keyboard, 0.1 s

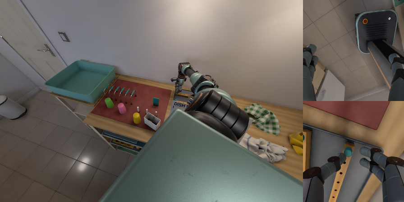R 243 678 680, 0 100 0, -8 0 100, 24, tips 0 -22 147, 12 19 147, -12 19 146. L -239 733 -217, 6 100 -1, 75 -4 66, 126, tips 0 75 145, 12 -74 147, -12 -74 147. Base. Head -50 51. Camera 1601, 0 78 63, 100 0 0

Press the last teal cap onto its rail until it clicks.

R> f4 s4 x2
